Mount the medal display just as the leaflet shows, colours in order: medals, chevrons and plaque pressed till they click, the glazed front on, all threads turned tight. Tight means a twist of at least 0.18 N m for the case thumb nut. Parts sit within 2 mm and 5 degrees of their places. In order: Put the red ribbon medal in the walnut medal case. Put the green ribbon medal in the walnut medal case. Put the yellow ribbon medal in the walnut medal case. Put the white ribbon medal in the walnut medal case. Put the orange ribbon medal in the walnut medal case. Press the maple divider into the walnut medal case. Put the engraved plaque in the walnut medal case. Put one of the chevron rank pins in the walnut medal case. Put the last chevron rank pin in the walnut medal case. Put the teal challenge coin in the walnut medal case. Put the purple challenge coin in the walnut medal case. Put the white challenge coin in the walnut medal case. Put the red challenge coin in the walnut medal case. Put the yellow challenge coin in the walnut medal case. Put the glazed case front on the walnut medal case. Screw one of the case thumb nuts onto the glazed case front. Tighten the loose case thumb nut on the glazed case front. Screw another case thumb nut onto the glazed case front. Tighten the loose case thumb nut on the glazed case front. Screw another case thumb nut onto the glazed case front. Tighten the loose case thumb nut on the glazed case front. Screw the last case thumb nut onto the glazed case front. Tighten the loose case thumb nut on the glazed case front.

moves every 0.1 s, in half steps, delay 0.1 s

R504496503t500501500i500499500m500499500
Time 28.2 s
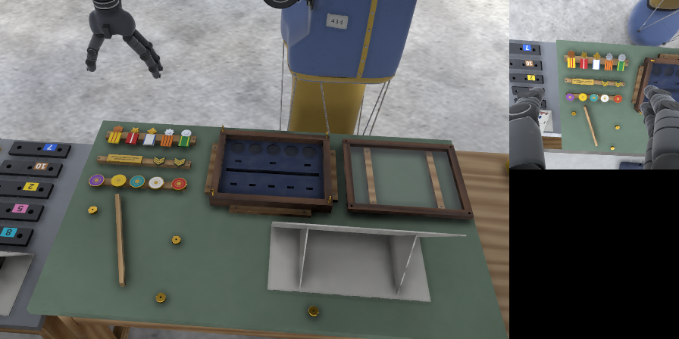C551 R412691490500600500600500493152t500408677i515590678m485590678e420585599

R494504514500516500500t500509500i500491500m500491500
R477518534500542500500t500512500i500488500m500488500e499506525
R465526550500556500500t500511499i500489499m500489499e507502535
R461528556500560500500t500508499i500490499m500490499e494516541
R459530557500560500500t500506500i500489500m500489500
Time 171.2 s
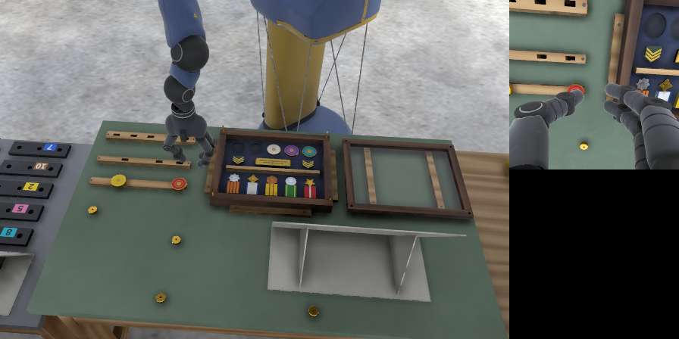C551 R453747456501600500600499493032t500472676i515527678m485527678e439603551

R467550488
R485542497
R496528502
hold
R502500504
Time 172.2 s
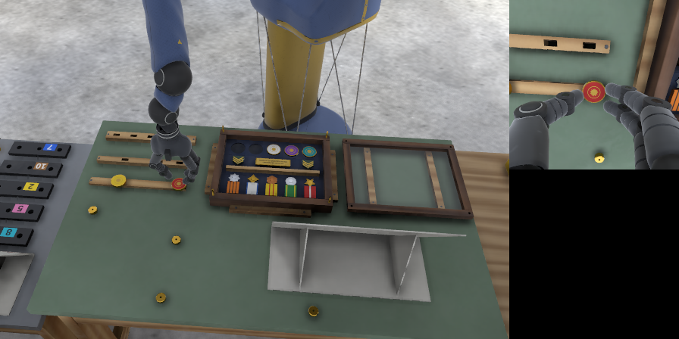C551 R444760451500600500600500494032t500472676i515527678m485527678e437612545

R501516502
hold
hold
R501496502
hold
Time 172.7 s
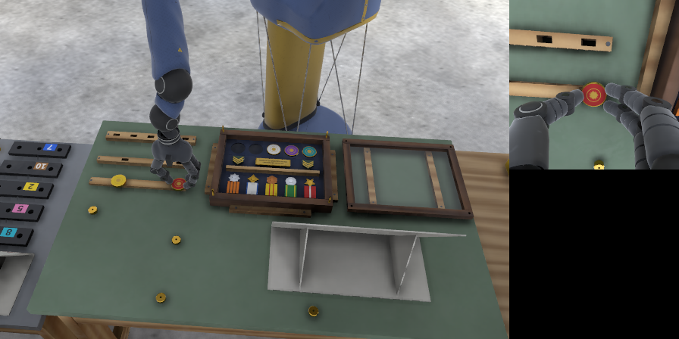C551 R444765451500600500600500494032t500472676i515527678m485527678e436615544

hold
hold
Rt500505500i500495500m500495500
R502498504
Rt500505500i500495500m500495500
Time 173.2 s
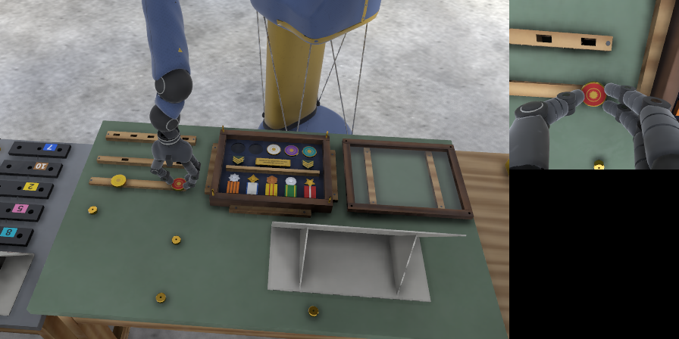C551 R444765451500600500600500494028t500474676i515524678m485524678e436615543

Rt500505500i500495500m500495500
Rt500505500i500495500m500495500
Rt500505500i500495500m500500499
Rt500505498i500496498m500496498
Rt500513494i500489496m500489496
R499498503t500522490i500483493m500482494
R499490503t500524489i500481492m500480493
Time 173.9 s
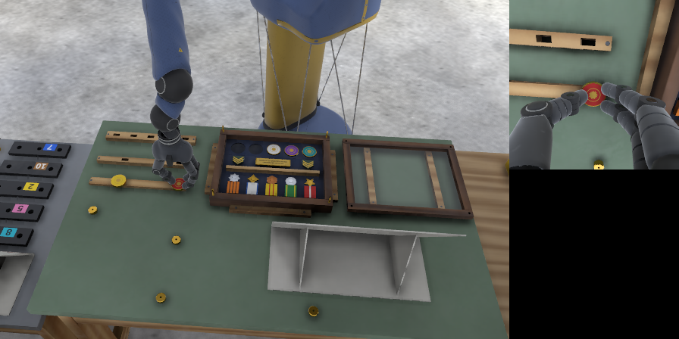C551 R444765451500600500600500494020t500478677i515520679m485522678e436615543

R500478504
R505456504
R511438508
R530424518
R550422533
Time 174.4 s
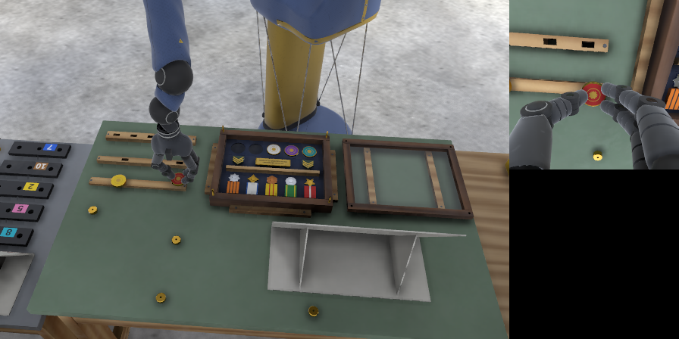C551 R445757451500600500600500494020t500479677i515520679m485521678e437610546

R570444545
R585470551e507480514
R589488555e504490507
R592496556e500496504
R592498556
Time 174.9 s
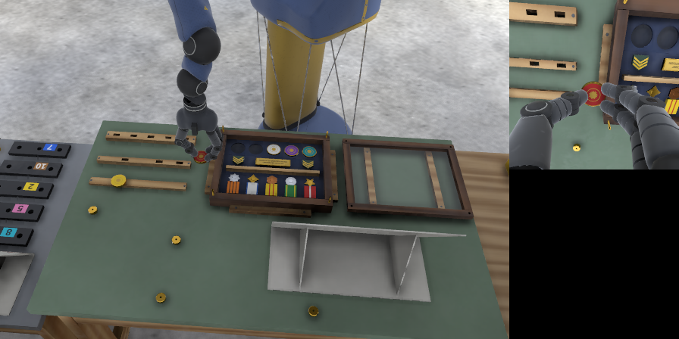C551 R464745463499600500600501494020t500479677i515520679m485521678e439600555

R590496557
R590496557
R590500557e504508487
R588516554e503516476
R580532551e499528467
